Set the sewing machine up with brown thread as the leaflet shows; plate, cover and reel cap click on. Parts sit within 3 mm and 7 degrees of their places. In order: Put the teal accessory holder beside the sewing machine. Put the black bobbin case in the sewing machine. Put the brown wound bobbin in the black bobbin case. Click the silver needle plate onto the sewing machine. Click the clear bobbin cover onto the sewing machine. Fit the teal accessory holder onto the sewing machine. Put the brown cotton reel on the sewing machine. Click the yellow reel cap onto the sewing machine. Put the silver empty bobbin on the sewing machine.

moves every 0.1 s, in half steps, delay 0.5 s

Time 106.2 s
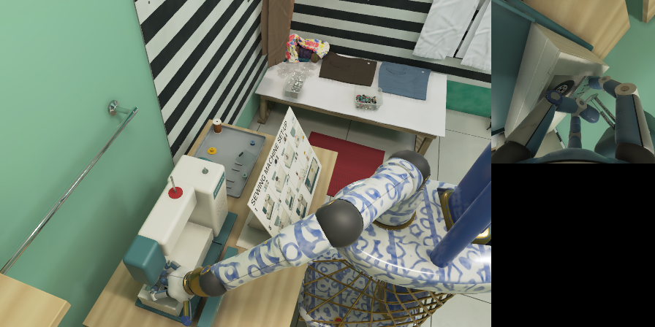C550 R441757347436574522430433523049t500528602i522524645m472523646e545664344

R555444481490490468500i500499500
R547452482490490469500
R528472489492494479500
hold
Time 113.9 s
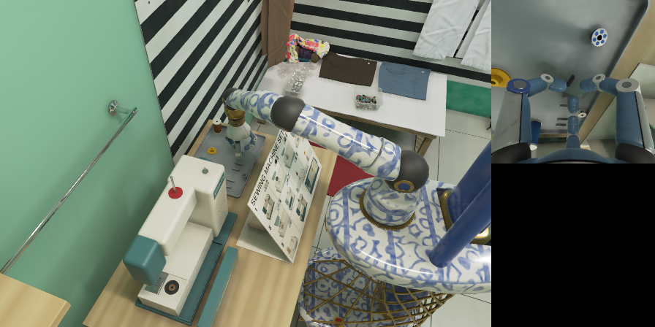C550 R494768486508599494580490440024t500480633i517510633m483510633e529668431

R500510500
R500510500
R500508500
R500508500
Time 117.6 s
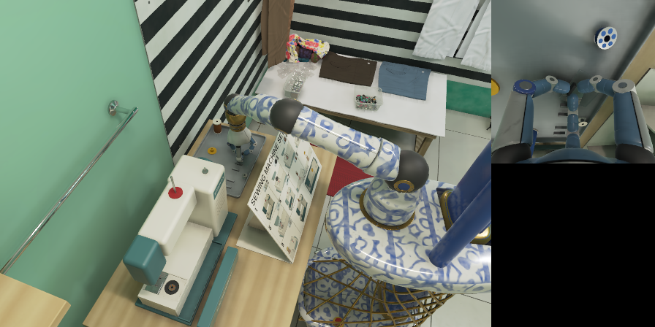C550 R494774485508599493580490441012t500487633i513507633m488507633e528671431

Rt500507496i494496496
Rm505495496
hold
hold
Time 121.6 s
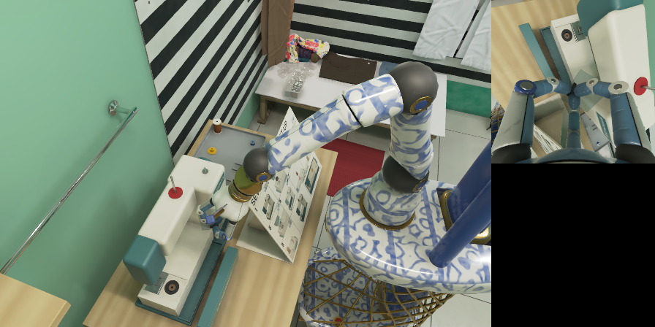C550 R475711363455589490454486588005t500488633i508506631m493506631e569615382

R439594474526458479500
R438580489523464481500
R453554501516474485500
R471534502510484492500
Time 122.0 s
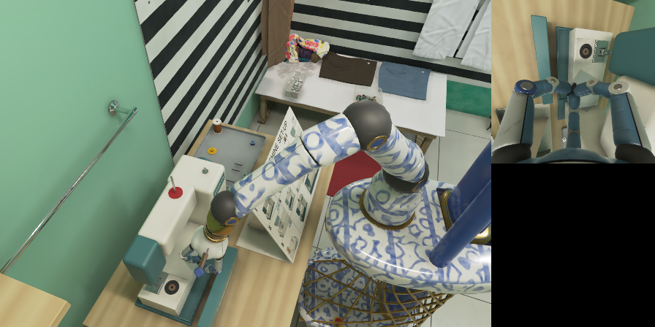C550 R465731350469595496426479564005t500488633i508506631m493506631e549633371

R486514503506492498500
R494504502
hold
hold
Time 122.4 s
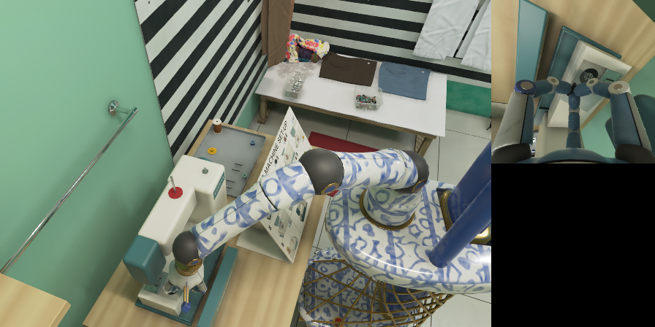C550 R453749345483598507409482537005t500488633i508506631m493506631e533658366

R500500500
R500502500497498497500
R501504502496498495500
R501506502495498493500
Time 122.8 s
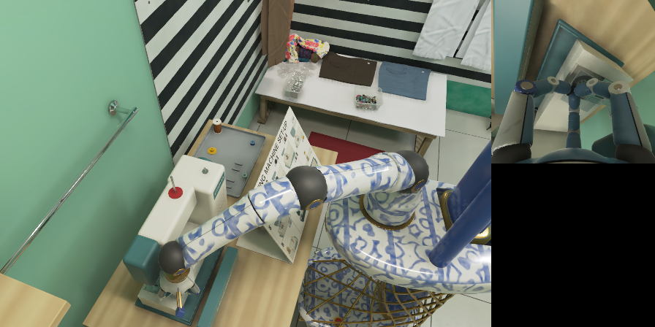C550 R451752345485598510407483531005t500488633i508506631m493506631e531662366

R503506501495498493500
R501508502
R500510500
R499508498
R499506498
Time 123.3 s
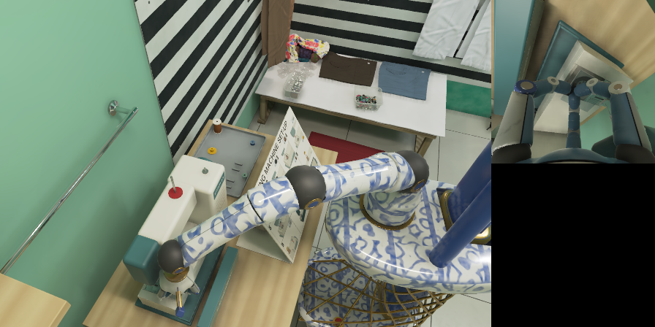C550 R451753345487599508406485531005t500488633i508506631m493506631e530664367

R500506500
R501506497
hold
R500500500
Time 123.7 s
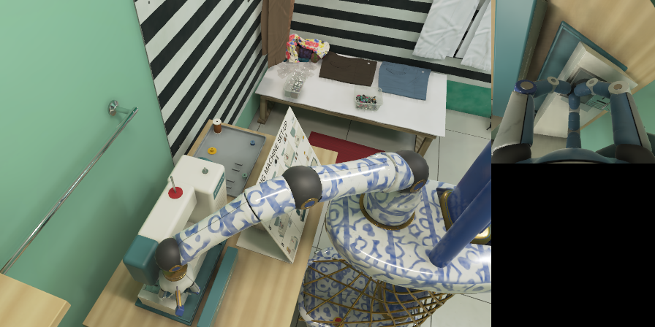C550 R451755345490599507405488530005t500488633i508506631m493506631e529666368

hold
hold
hold
hold
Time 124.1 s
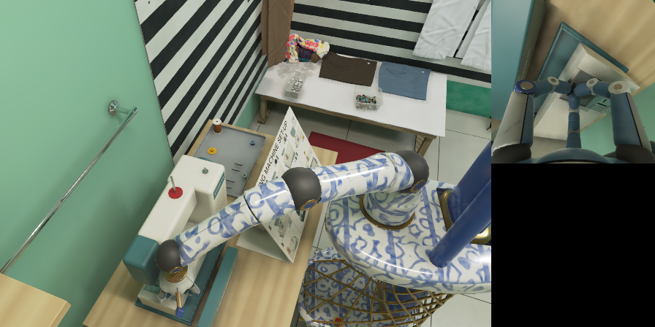C550 R451756345490599507405488530005t500488633i507506630m493506631e529666367

hold
hold
Rt500503498i499498499m502498499
R502500499t500499500i500501500m500501500
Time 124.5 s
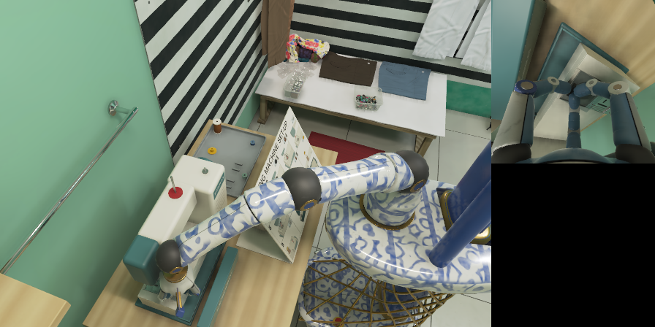C550 R451756345490599506405488530004t500488633i507506630m494506631e529666367

Ri501501500m499501500
Rt500498500i502501500m498501500
Rt500497500i502501500m498501500
R500500500t500496500i503501500m497501500
Rt500491500i509504501m490504501
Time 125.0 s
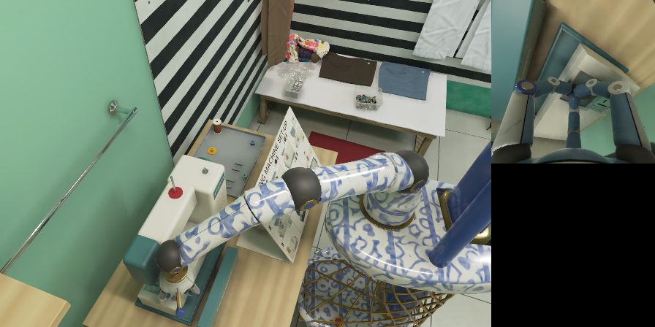C550 R451756345490599507405488530004t500489632i507506630m494506631e529666367

Rt500487500i514506501m486506501
Rt500488500i513505501m487505501
Rt500494500i508503501
hold
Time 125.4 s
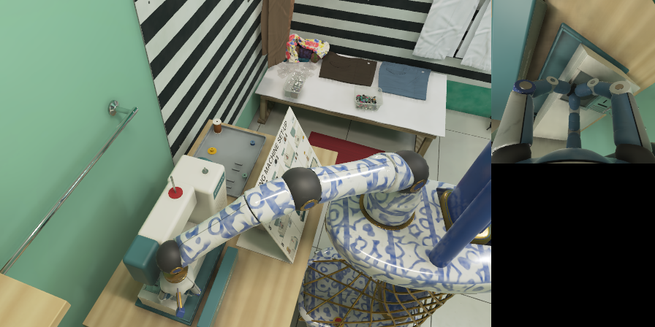C550 R451756345490599506405488530009t500486632i509508630m492507631e529666367

hold
Rt500501500i501500501
hold
R500498500
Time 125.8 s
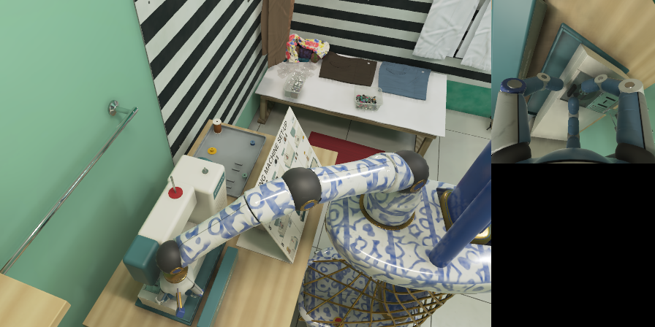C550 R451756345490599507405488530036t500472632i522513631m479513632e529666367

hold
R500496500
hold
R500496500500502506500
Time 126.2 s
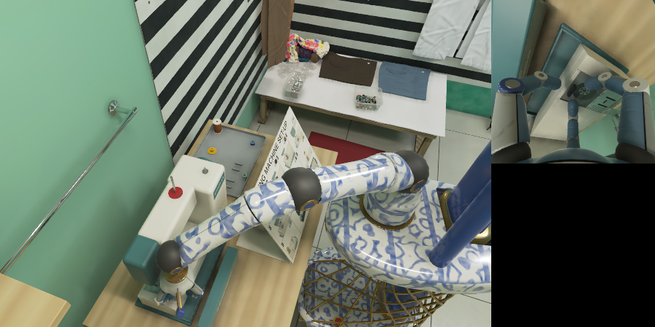C550 R451756345490599507405488530039t500472632i524514632m476513632e529666367

R498498501501504519500
R496498501502504521500
R496498501
hold
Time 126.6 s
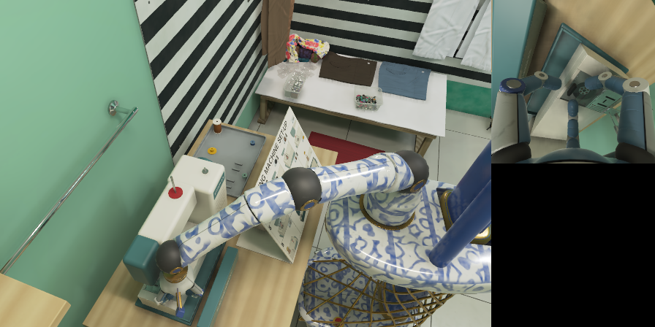C550 R451756345490599507405488530039t500473632i524514633m476513632e529666367

hold
R500498500
hold
hold
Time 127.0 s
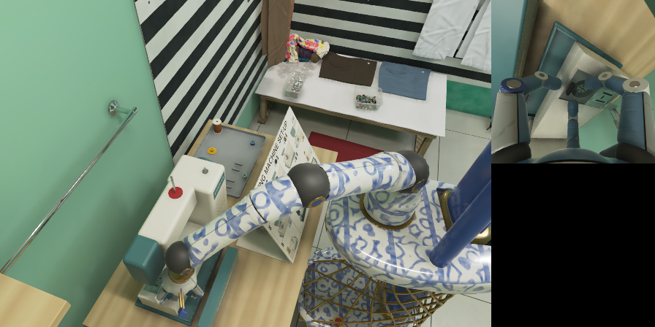C550 R450755345479598507408478532039t500473632i524514633m476513632e532660366

hold
R500504500
R500508500
R500512500
R500514500
R503516501
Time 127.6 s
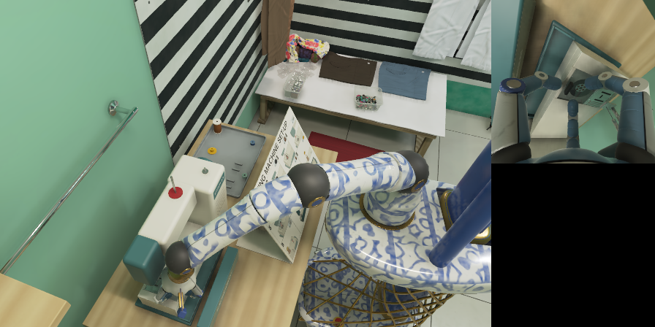C550 R450755345479598507408478532039t500473632i524514633m476513632e532660366

R503518501m500500501
R503520501i500500502
R503522501m500500502
R503522501i500500503
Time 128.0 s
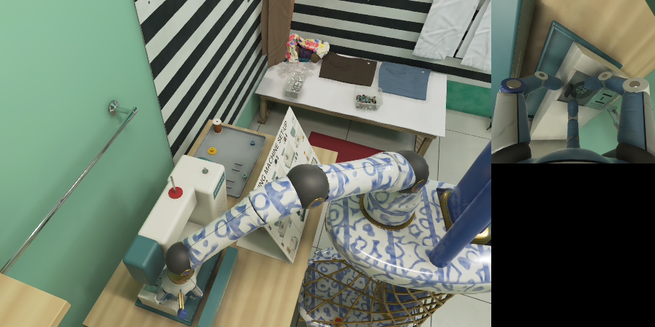C550 R450757345479598507408478532039t500473632i524514632m476513632e532661365

R503524501m500501503
Ri501500504
Rm500501504
Ri501500505
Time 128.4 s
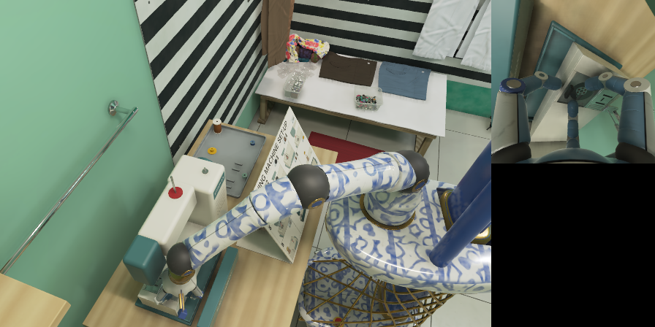C550 R450757345478597507408477532039t500473632i524514631m476514631e532661365

hold
R497502499500500500500t500498500i503501505m499501504
R500500500499500498500t500494502i509504508m493505507
R504496500t500491507i517508513m486509513
R522480502503500501500t500491508i519510513m484510513
R546460504505500507500t500494506i519509510m485509510
R569450506505500509500t500496504i512505504m493504503
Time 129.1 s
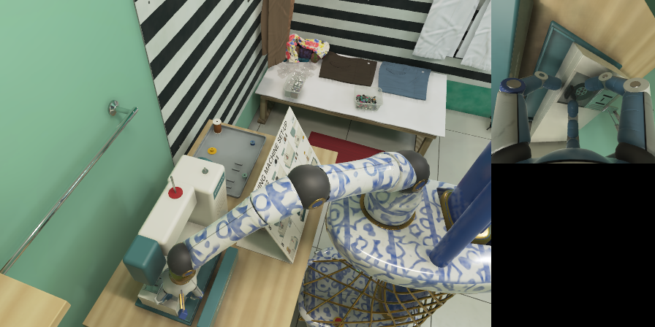C550 R450757345478597507408477532039t500473632i523514631m476514632e532661365

R582448514504500509500t500499501i497499498m503498497
R582466520501498502500i492496495m506496495
R578484526498498488500t500499499i492496496m505496496
R561494526496498484500
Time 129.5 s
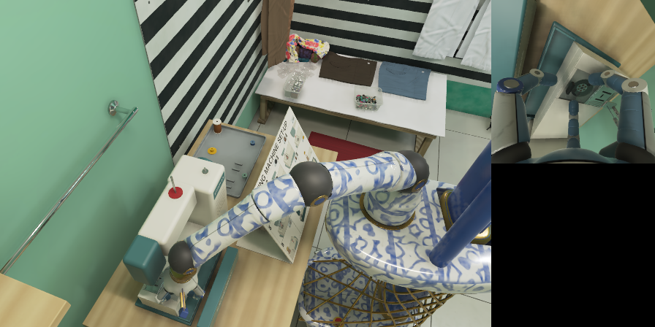C550 R453754345477597508409475532067t500463640i537522645m463522645e537653364

R541498519497498486500
R523500510498498490500
hold
hold
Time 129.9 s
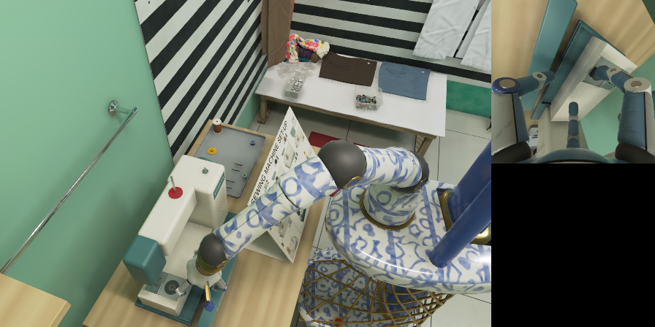C550 R469745348472596508409471531066t500461642i537521643m464521643e548636366

R500500500
Rt500497502i502501501m498501501
Rt500487506i511507505m489507505
Rt500472507i524514507m476514507
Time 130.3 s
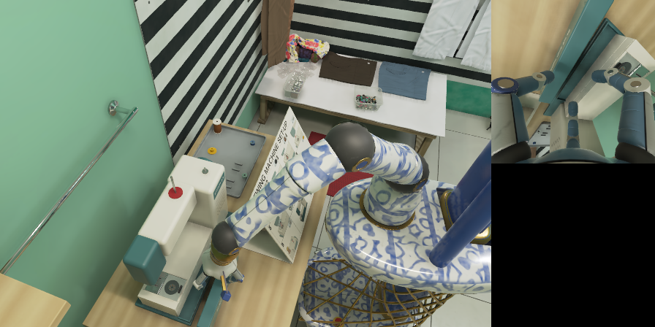C550 R477745351480598506407479530064t500460642i535520642m465520642e549633369

Rt500465503i527516504m473516504
Rt500476499i525514499m475514499
Rt500487498
Rt500494498
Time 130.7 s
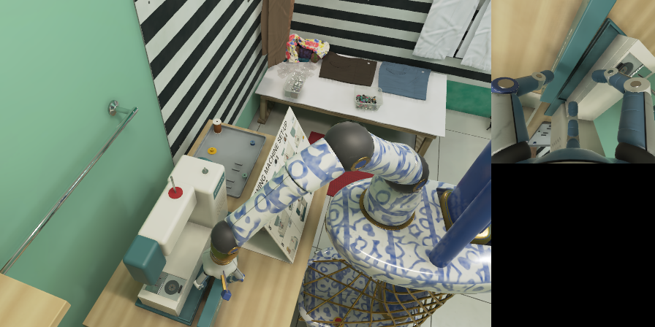C550 R477745351481598506407480530073t500455644i538522644m462522644e549633369

hold
hold
R500502500t500501500i499500500m501500500
R501508497t500511500i495497500m506497500
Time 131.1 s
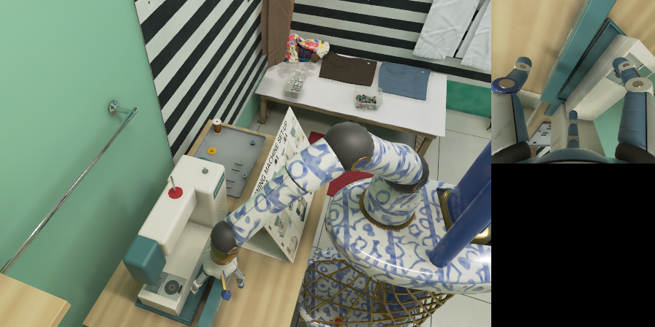C550 R477745351481598506407480530142t500421647i569539647m432540647e549633369

R500518494500502500500t500513500i490495500m510494500
R499534492t500511500i490495500m510494500
R499546492t500507500i491495500m510494500
R500548496t500505500i491495499m510494500
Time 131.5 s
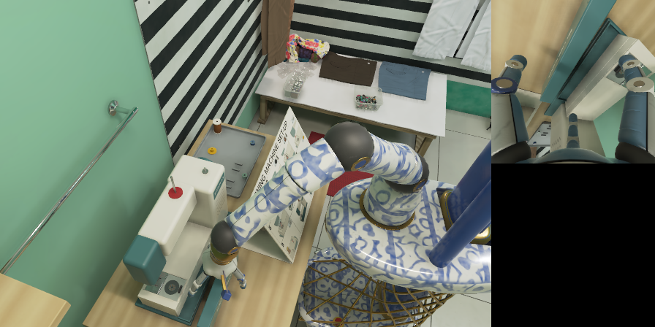C550 R477745351481598506407480530142t500418646i571541647m430541646e549634369

R501544497t500505500i491495500m510494500
R502532499t500505500i491494500m510494500
R500520500t500507500i490494500m510494500
Rt500508500i490494500m509495500
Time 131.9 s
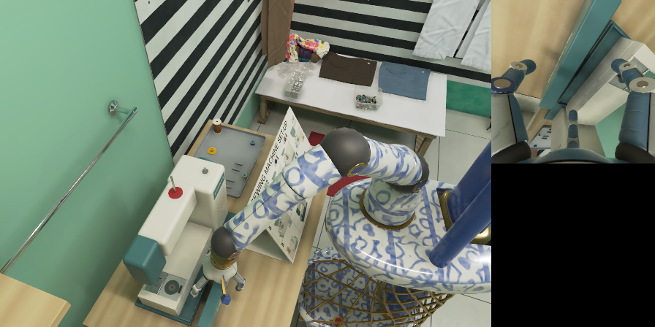C550 R477752350481598507407480531120t500433647i559534647m442534647e546637367

Rt500508500i496498500m504498500
Rt500508500i496498500m503498500
R500500500t500508500i497498500m502499500
Rt500498500i496498500m504498500
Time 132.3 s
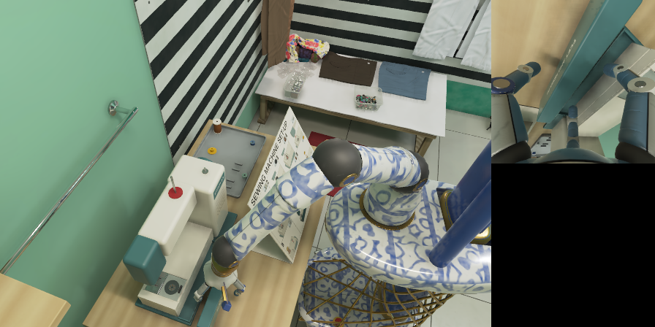C550 R477759349481598506407480531097t500440647i548528647m454527647e544641365

Rt500501500i499499500m501499500
Rt500506500i495497500m505497500
Rt500512500i491495500m509495500
Rt500512500i489494500m511494500
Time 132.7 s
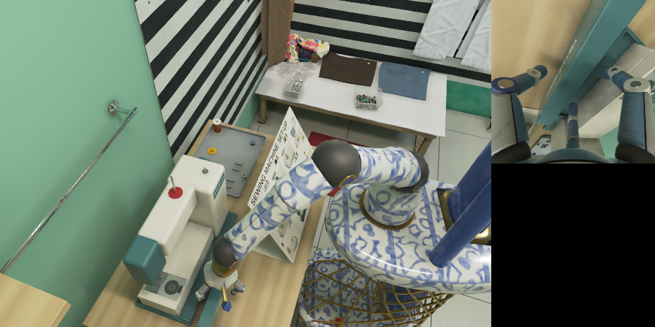C550 R477759349481598506407480531081t500450647i542524647m459524647e544641365

Rt500512500i489494500m511494500
Rt500512500i490494500m509495500
Rt500511500i495497500m505497500
Rt500501499i498499499m502499499
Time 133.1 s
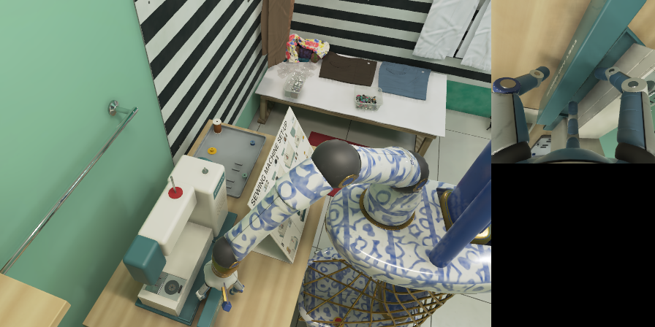C550 R477759349481598506407480531070t500456647i537521647m464521647e544642365

Rt500506497i492495496m508494496
Rt500512495i484490493m516489493
Rt500517494i480487491m520487491
Ri485489492m516489492
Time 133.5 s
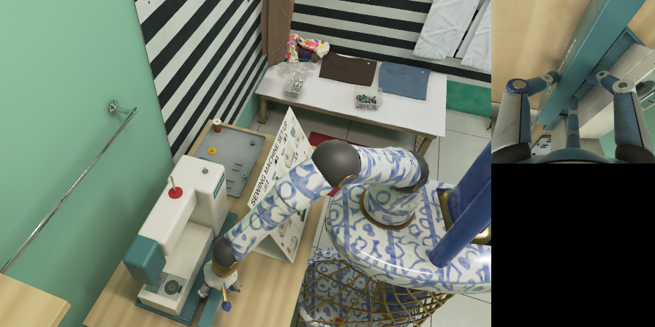C550 R477759349481598506407480531046t500468647i526516647m474516647e544641365

Rt500520493i490489494m510489494
Rt500519493m507490495
Rt500519494
hold
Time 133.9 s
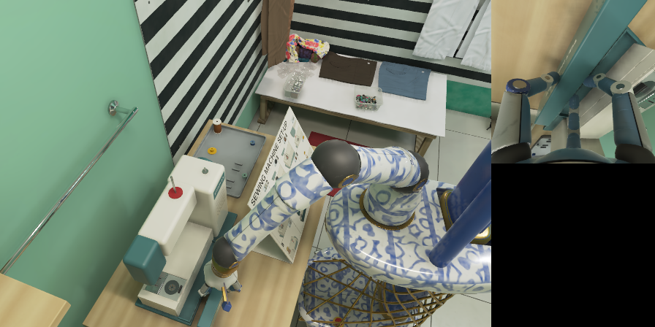C550 R477759349481598506407480531033t500468646i516513643m484513644e544642365

R500492500
R500482500
R501476502501500502500
R502472506501500504500
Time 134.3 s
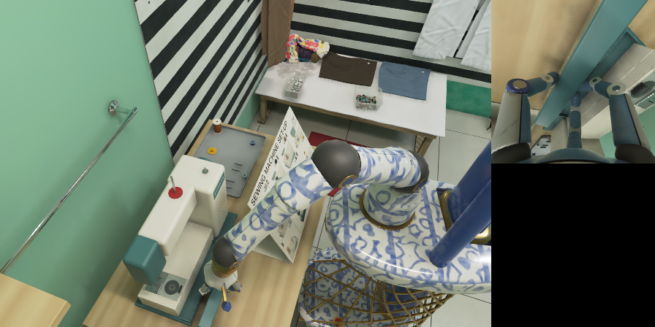C550 R477759349481598506407480531028t500468646i512513642m489513642e544642365

R495462515502500506500
R485456523505500507500
R473468531505500507500
R465488532503500507500
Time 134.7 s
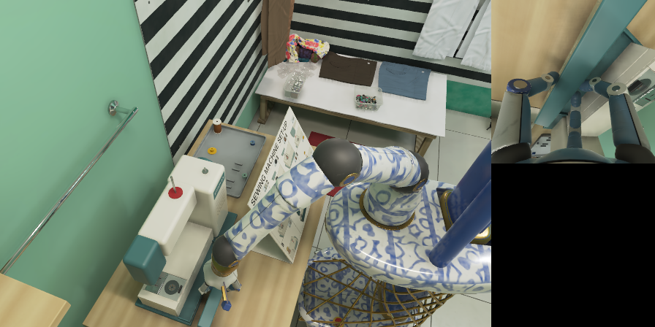C550 R477757350480598506407479531028t500468647i512512642m489512642e545640365

R468498527502500506500
R479500519
R491498510501500502500
R497498503
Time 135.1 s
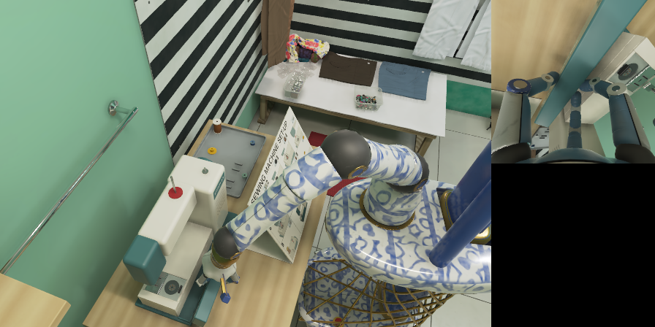C550 R474749354476597509408474530028t500468647i512512642m489512642e548636367

hold
hold
R496500501502500499500
R493502503
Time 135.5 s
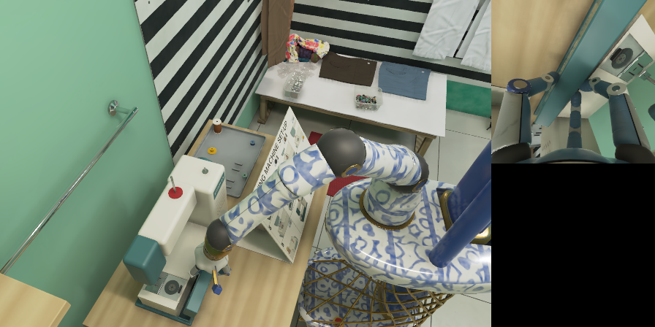C550 R469749358473596510409472530028t500468647i512512642m489512642e546637368

R488506502504498499500
R486508503506496498500
R488506502506498500500
R493502503504498500500
R498500501i495490497
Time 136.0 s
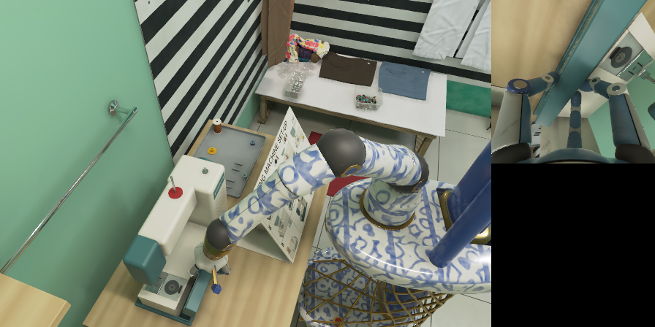C550 R468749358473596510409471530028t500468647i512512642m489512642e545638368

hold
Rt500518494i496490497m505491497
Rt500517494i497491497m504492497
Rt500516494i498491497m503492497
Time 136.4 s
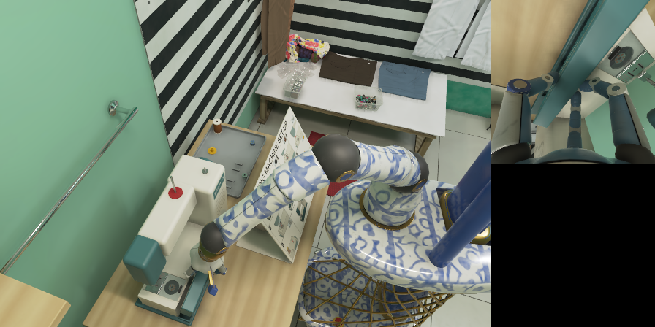C550 R466751359474596513408471528028t500467647i511513642m489512642e543641367

R500502500t500516495m502493498
R500506500t500515495i499492498
R498508501
R499508503
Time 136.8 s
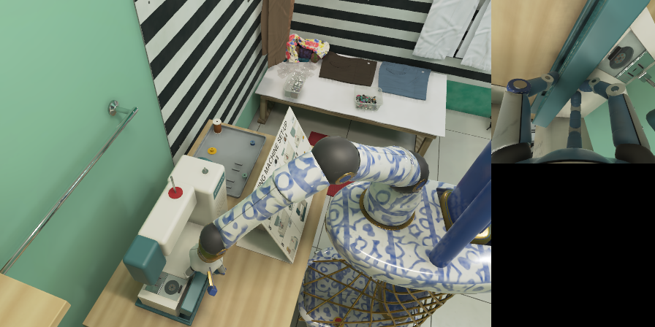C550 R466751359474596514408471527028t500467647i511513643m489512643e543641367

R501508502
R500508500
R500508500
R500506500
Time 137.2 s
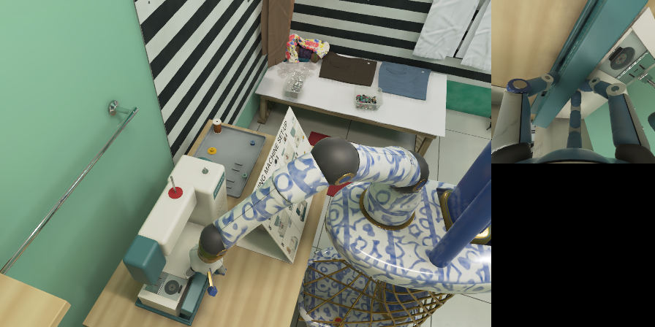C550 R465752359474596514408471527028t500467647i511513643m489512643e543641366

R500504500
Ri499491497
R500498500
hold
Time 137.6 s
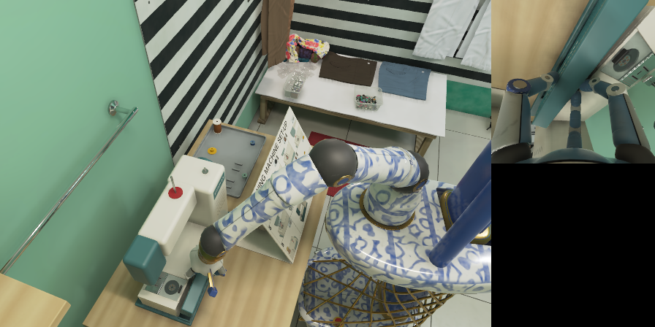C550 R465754359474596514408471527028t500467647i511513643m489512643e542642366

hold
hold
hold
Ri500490498
R499498496
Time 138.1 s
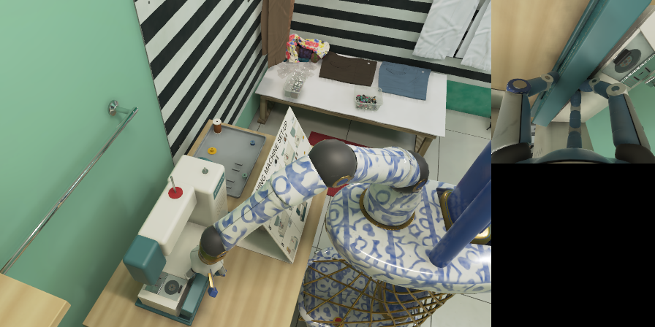C550 R466754359474596514408471527028t500467647i511513642m489512643e542643366

R498498494t500516495i499490497m503492497
R497498493
R496500491
R496500491
R496500491
R500498500
hold
R501500504500500500500
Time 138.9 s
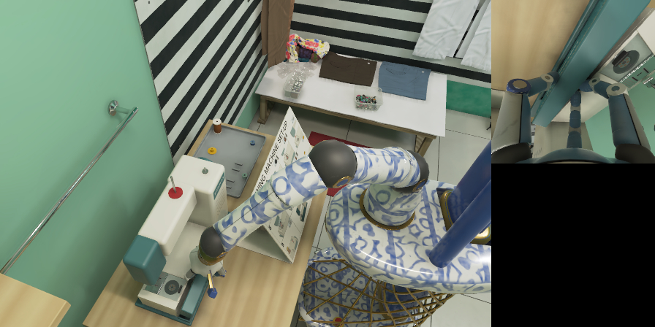C550 R465754358474596514408471527028t500467647i511513642m489512643e542643366

hold
hold
Ri499489498m503493497
hold
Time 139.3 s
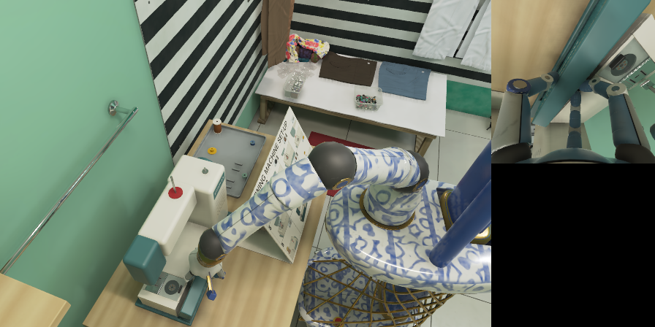C550 R465754358474596514408471527028t500467647i511513642m489512643e542643365

R500502504496498501500
R500506506493498503500
R503510507493500503500
R503512507494500502500
R503512507
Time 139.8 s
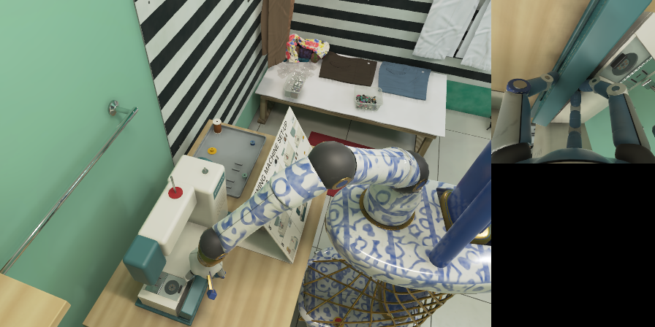C550 R465754358474596514408471527028t500467647i511512642m489512643e542643366

Ri498488496
hold
R500510506500500500500
Rt500517494i496487495m502491498
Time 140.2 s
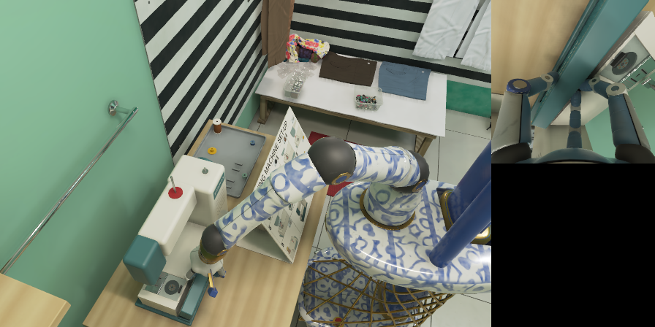C550 R465755358472596509409471528028t500467647i512512643m490512642e542642368

Rt500519494i495486495m503490498
Rt500513496i495491497m503495498
Rt500504499i499497499m500498499
R502506506t500499500i501500500m499500500
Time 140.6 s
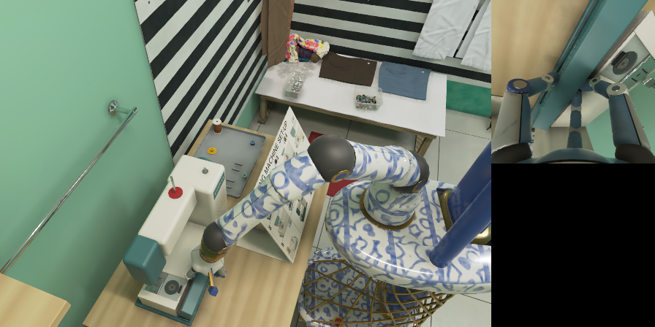C550 R465755358472596508409471528028t500468647i512513642m491512641e542642369

R501502504503500501500t500498500i502500500m498500500
R501496502504502505500t500498500i502500500m497500501
R501490502505504509500t500498500i503500501m496501501
R498488501504504511500t500495500i510504502m489504502
R493490503504502511500t500489499i518507503m480507504
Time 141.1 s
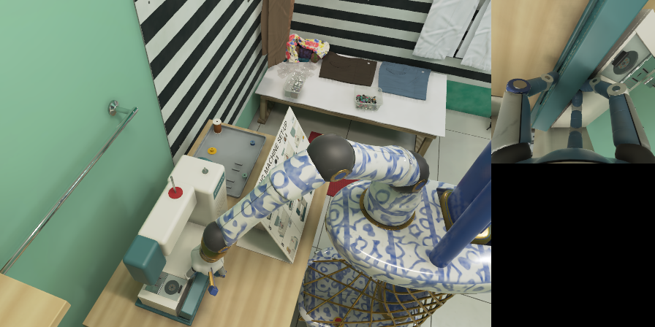C550 R465756359472596508409471529029t500466647i512514642m492513641e541642369

R487494505504502509500t500492500i517506503m481506504
R485496506502500506500t500496500i512504502m486504503
R487498505502500506500t500501500i507501501m492502501
R491498504t500502500
